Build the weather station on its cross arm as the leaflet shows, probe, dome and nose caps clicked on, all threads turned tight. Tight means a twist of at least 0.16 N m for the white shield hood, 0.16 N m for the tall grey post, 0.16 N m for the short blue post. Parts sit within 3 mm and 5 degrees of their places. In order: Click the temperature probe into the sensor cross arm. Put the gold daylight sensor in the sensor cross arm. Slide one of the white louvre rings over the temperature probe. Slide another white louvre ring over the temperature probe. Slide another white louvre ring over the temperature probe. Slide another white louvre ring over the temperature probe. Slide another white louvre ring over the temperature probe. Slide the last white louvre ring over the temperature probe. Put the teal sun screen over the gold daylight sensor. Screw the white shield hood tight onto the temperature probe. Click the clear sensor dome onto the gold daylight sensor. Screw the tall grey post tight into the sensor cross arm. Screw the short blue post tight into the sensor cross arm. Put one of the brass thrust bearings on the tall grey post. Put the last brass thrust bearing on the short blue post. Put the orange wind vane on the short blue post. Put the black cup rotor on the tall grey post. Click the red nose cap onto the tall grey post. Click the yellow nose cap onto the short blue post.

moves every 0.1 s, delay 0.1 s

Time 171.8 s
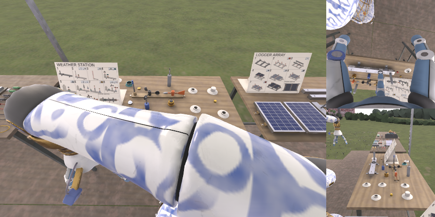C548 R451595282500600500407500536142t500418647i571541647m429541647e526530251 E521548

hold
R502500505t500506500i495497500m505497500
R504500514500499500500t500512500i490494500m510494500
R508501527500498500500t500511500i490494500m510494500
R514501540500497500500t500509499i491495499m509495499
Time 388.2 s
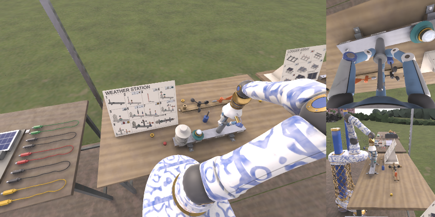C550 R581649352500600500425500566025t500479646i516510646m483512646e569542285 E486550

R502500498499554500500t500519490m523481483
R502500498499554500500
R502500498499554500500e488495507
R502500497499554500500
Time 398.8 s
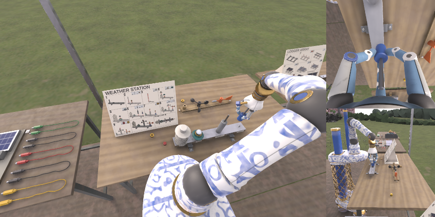C550 R613646363500600500524500597025t500480646i519511646m482510646e580554295 E486550

R506500498500491500500
hold
R501500499
hold
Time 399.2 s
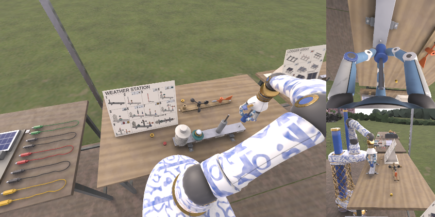C550 R615646362500600500512500599025t500480646i519511646m482510646e581554294 E486550

hold
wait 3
R500506500e504504498
R500514499
R501520499
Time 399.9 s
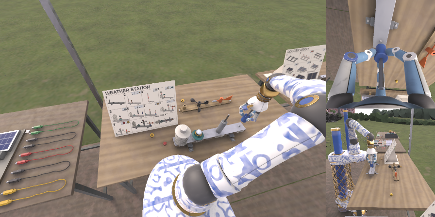C550 R615648361500600500512500599025t500480646i519511646m482510646e583556294 E486550

R500522499
R500520499
R500515500
R500511500
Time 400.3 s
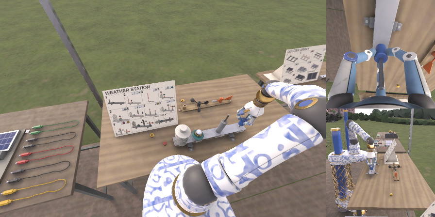C550 R616657361500600500512500599025t500480646i519511646m482510646e585559296 E486550

R500508500
R499507500
R499508501
R499505501
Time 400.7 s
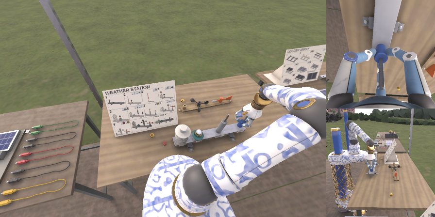C550 R616661361500600500512500599025t500480646i519511646m482510646e586560297 E486550

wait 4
R498500500
hold
R499501500
R499500500500500500500
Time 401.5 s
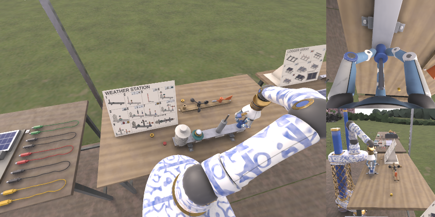C550 R616662361501600500512500599025t500480646i519511646m482510646e586561297 E486550

hold
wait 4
R498500501500511500500
R498500501500524500500
R499500501500536500500
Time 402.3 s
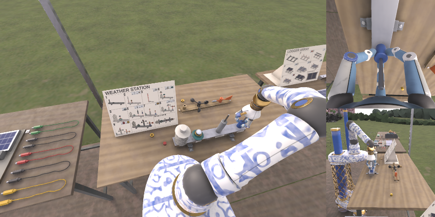C550 R615662361501600500529500596025t500480646i518511646m482510646e585560298 E486550

R499500500500545500500
R499500500500550500500e491495508
R499500501500551501500
R499500501500550500500
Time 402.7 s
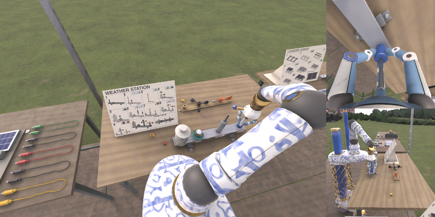C550 R615662361500600500585500553025t500480646i519511646m482510646e581557302 E486550

R499500501500550500500
R499500500500550500500
R500500500500550500500e491496509
R500500500500550500500
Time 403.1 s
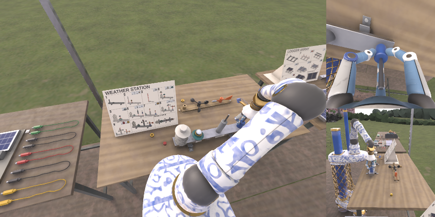C550 R615662361500600500598500481025t500480646i519510646m483510646e576555306 E486550

R500500500500550500500
R500500500500550500500i473487483
R500500500500550500500e491499509
R500500500500550499500
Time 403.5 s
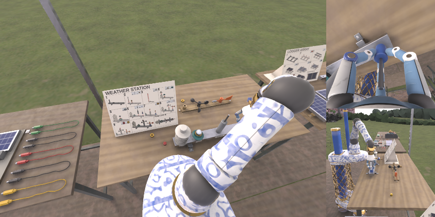C550 R615662361500600500558500418025t500480646i519511646m483510646e572555311 E486550

R500500500500550499500
R500500499500550500500e491500509
R500500499500550500500
R500500499500550500500
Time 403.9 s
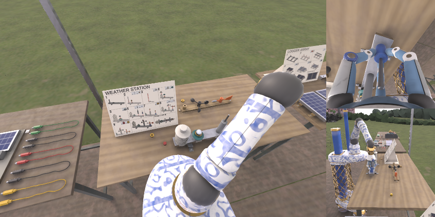C550 R615662362500600501486501401025t500480646i518511646m482510646e567554315 E486550

R500500499499549500500
R500500499499544500500e484503518
R500501498499540500500e477506525
R500500498500532499500e473509528
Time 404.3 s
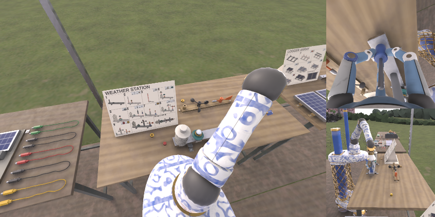C550 R615662362500600500427500432025t500480646i518510646m482510646e560556323 E486550

R500500499500517499500
hold
hold
R500500499499499500500t500517492i478489487m523487486e497502504
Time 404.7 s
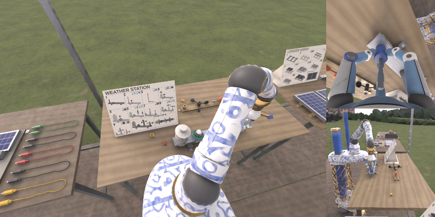C550 R615662362500600501417501444025t500480646i518511646m482510646e556557327 E486550

R500500499499498500500t500507497i490495495m510494495e496503505
R500500499499496500500t500499500i500500501m500500501e497502504
R500500499500493500500t500499500i501500500m499501500e498501502
R500500499500484500500t500499500i502501500
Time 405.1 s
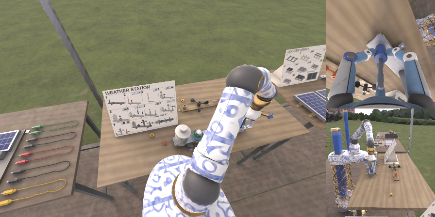C550 R615662362500600500420500440029t500478646i519512646m480510647e554558328 E486550

R500500499500474500500t500499499i502501499m499502499
R500500500500461500500t500496500i504502500m497503500
R500500500499451500500t500493500i505503501m494505500
R500500500499447500500m495503500
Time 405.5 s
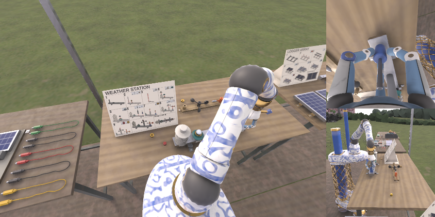C550 R615662361501600500464500407037t500473646i523513646m476513647e557557326 E486550

R500500500500446501500i503502500m498502500
R500500500500446501500t500499500i502501500
R500499500500447500500
R499499500500447500500
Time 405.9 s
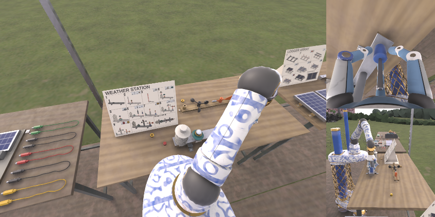C550 R615662361501600500543499410044t500470646i525515646m474515647e561555321 E486550

R500500500500446501500
R500500500500446501500e514498486
R500500500500446500500
R500500500500447500500
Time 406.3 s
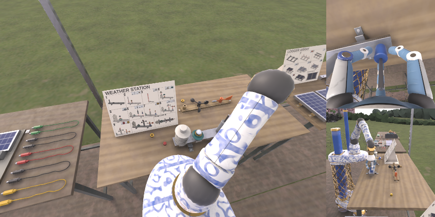C550 R615662361501600500595499470044t500470646i526515646m474515647e566554316 E486550

R500500500500447501500
R500500500500446501500
R500500500500446500500
R499500500500447500500
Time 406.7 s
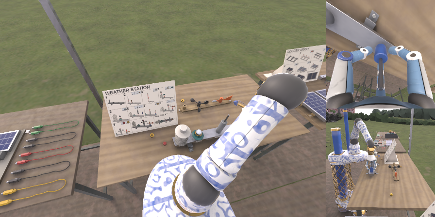C550 R615662361501600500587499549044t500470646i526515646m474515647e571554311 E486550

R499500500500447501500
R500499500500446501500e513503487
R500499500500446500500
R500500500500447500500
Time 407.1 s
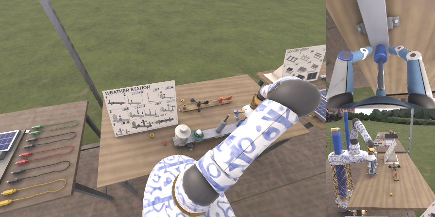C550 R615662361501600500524500597044t500470646i526515646m474515647e576555306 E486550

R500500500500447500500
R500500500500446500500
R500500500500446500500
R500500500500446500500e514507487
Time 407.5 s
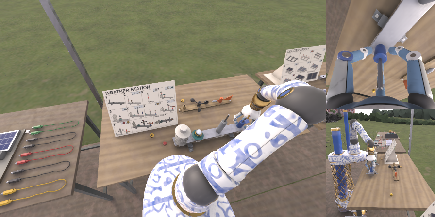C550 R615662361501600500446501584044t500470646i526515646m474515647e580557302 E486550

R500500500500446500500
R500500500500447500500
R499500500500447500500
R500499500501446500500
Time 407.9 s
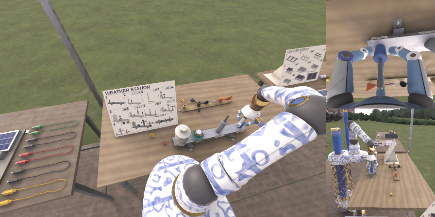C550 R615662361501600500402501518044t500470646i526515646m474515647e586560297 E486550

R500500500501446501500
R500500500500447500500
R499500500500447500500e514514487
R499500500500446500500
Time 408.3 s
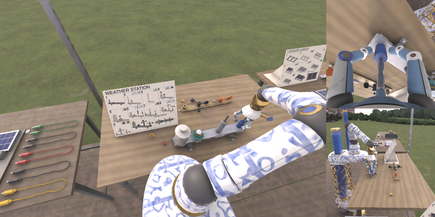C550 R615662361500600500419500441044t500470646i526515646m474515647e591565292 E486550

R501500500501448500500
R500500500501458500500e509510492
R499500500500470500500e516521486
R500500499500484500500e515521487
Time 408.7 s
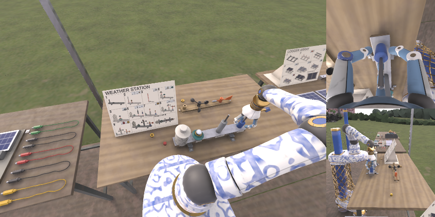C550 R615662361500600500471500404044t500470646i526515646m474515647e597572288 E486550

hold
hold
hold
Rt500502500i498499500m503498500
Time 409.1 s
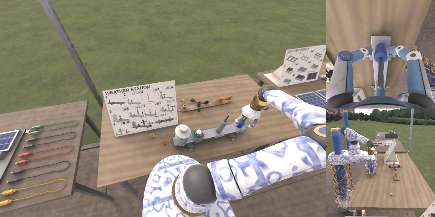C550 R615662361500600500475500403044t500470646i526515646m474515647e598574286 E486550

R500500500500501500500t500505500i496497500m504497500
Rm504497500
R500500500500502500500t500505500i496497500m505497500
Rt500505500i496498500m505497500
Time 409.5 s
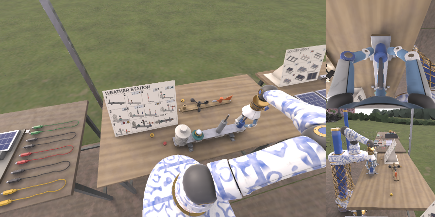C550 R615662361500600500473500404034t500475646i522512647m479512647e598574286 E486550

R500499500500502500500t500505500i496498500m505497500
R500499500500502500500t500499500i498499500m505497500
R499500500500505500500t500504499i495497498m505497498
R500500500500513500500t500512495i485491493m515492492
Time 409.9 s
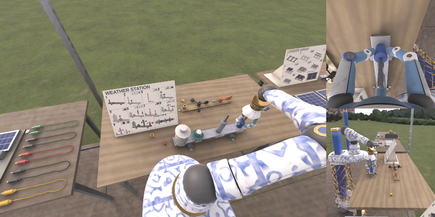C550 R615662361500600500469500405029t500477647i521511647m482510647e598573286 E486550

R500500501500524500500t500517493i479489489m519489489
R500500500500538500500e495492505
R500499500499549500500m517488489
R500499500499553500500t500517492i478488487m519487487
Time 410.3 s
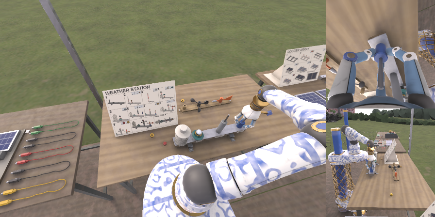C550 R615662362500600500425500434026t500479646i519511646m484510646e595570289 E486550

R500499500500554500500t500519490i476487485m522486485e491489507
R500499499500555500500t500521489i474486483m524485483
R500499499499555501500
R499499499499555501500i475485484
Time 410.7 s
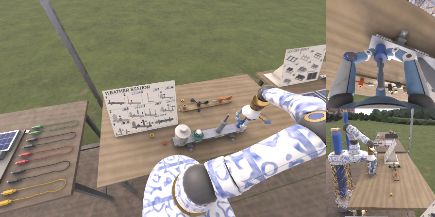C550 R615662361500600500401500511025t500479646i519511646m484510646e591565292 E486550

R499499499500555500500e490490508
R499499499500555500500
R499499499499554501500
R498499499499554501500
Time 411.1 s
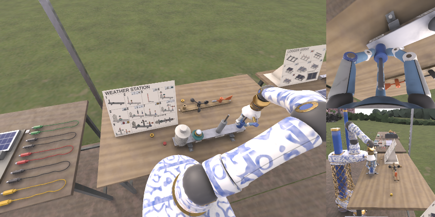C550 R616662362500600500441500581025t500479646i519511646m483510646e586561297 E486550

R498499499500555500500e489492509
R498499499500555500500
R498499499500554501500
R498499500499554501500
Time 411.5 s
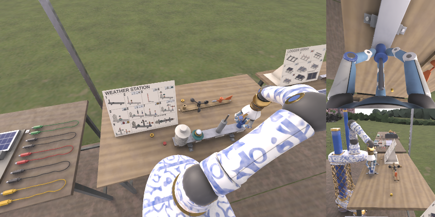C550 R616662361501600501519499598025t500479646i518511646m483510646e581558301 E486550

R498499500499555500500
R498499500500555500500e490495510
R498499500500554500500
R498500500500554500500
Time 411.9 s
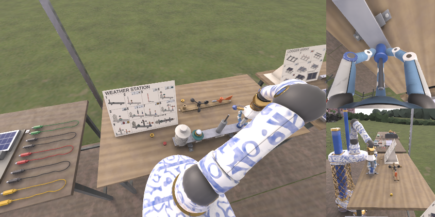C550 R615663361501600500585500552025t500479646i519511646m484510646e576556306 E486550

R498500501500555500500
R499499501500555500500
R499499501500554500500e491498509
R499500501500554500500
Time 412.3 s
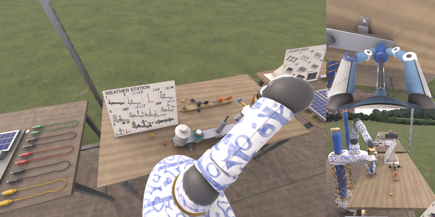C550 R615663361500600500596500472025t500479646i519511646m483510646e572555311 E486550

R500500501500555500500
R500499501500555499500
R500499500500554499500
R500499500500554499500e490501509
